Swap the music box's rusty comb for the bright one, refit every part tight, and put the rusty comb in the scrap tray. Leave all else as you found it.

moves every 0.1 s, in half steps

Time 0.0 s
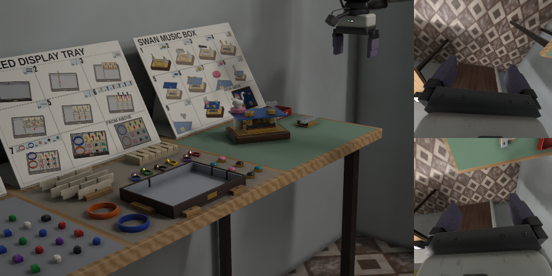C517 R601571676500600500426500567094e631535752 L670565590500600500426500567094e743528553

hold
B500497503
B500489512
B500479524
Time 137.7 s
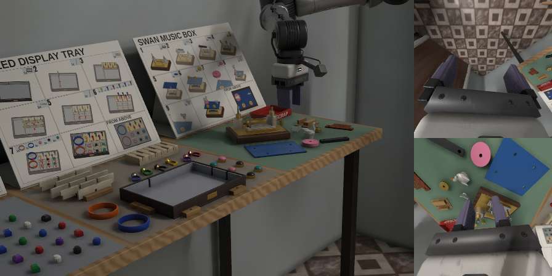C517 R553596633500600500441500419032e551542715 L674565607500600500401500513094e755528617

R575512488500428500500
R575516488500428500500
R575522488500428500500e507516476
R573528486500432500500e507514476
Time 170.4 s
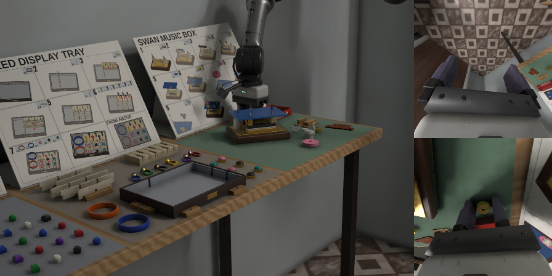C517 R528619678500600500428500570035e550522738 L674565607500600500401500513094e755528617

R498500500500500500465
hold
hold
hold
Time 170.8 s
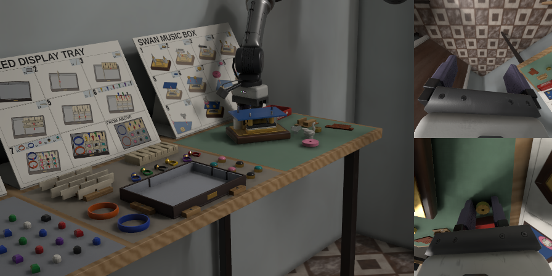C517 R527619678500600500428500570028e550522738 L674565607500600500401500513094e755528617

hold
hold
hold
hold
R500484500
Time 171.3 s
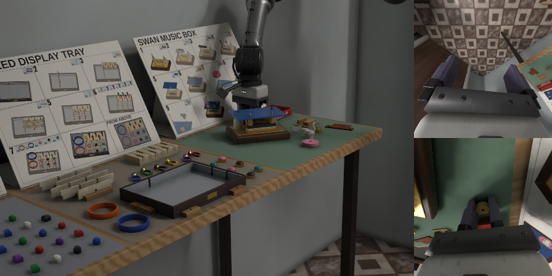C517 R527619678500600500428500570023e550522738 L674565607500600500401500513094e755528617

R500466498500498500500
R498446492500482500500
R500436482500460500500
R499442467500436500500
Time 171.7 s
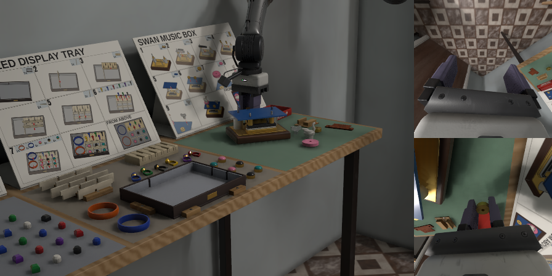C517 R527609676500600500419500558023e551517740 L674565607500600500401500513094e755528617

R499456457500416498500
R498468453500408500500
R496474454500406500500
R497480456500406500500
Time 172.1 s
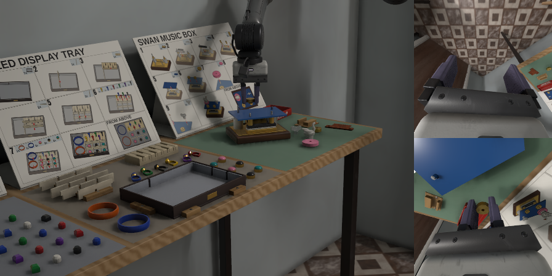C517 R527601667500600500400500494023e550520737 L674565607500600500401500513094e755528617

R497484456500406500500
R496488454500404500500
R496488454500404500500
R498490453498406502500
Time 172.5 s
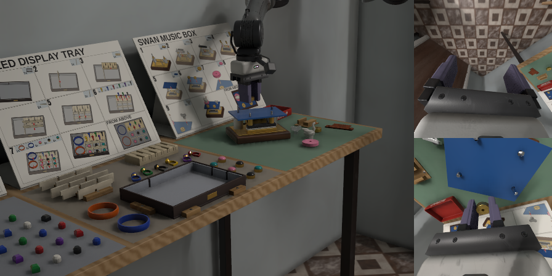C517 R526597657501600500429501429023e549528731 L674565607500600500401500513094e755528617

R499492455498406500500
R497494456500406500500
R497496456500406502500
R498498453500406500500e505528458
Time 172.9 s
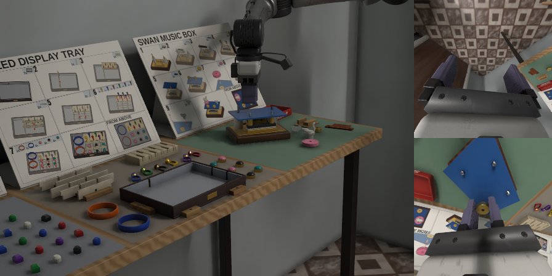C517 R525596647500600500493500400023e550536723 L674565607500600500401500513094e755528617

R497498456500406500500e505522456
R497500458498410500500
R498506464500420500500
R498508472500442502500
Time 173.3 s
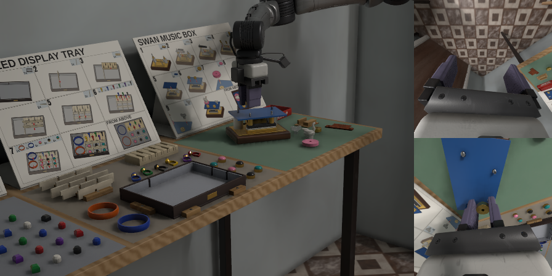C517 R525596638500600500557500418023e551541714 L674565607500600500401500513094e755528617

R498510482500462500500
R498506492500480500500
R500502498
hold
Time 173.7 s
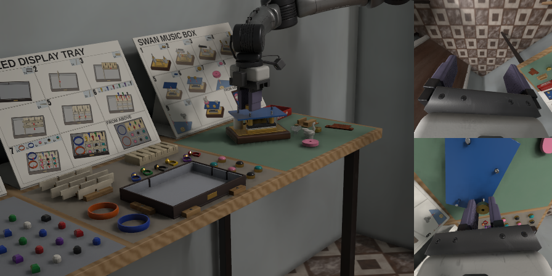C517 R525598635500600501571500429023e552542711 L674565607500600500401500513094e755528617

hold
R500504498
R500510498
R500516500
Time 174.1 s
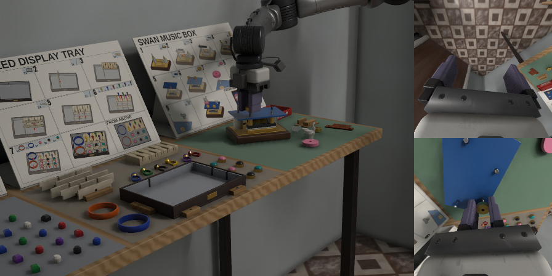C517 R525599635500600500570500429023e552543711 L674565607500600500401500513094e755528617

R500516500
R500510500
R500504500
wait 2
R500502500
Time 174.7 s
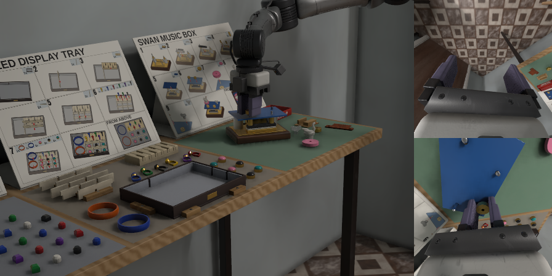C517 R525601635500600501570500429023e552544711 L674565607500600500401500513094e755528617

R500506500498508500500
R500504500500548500500
R500504500500592500500
R500504500500612500500
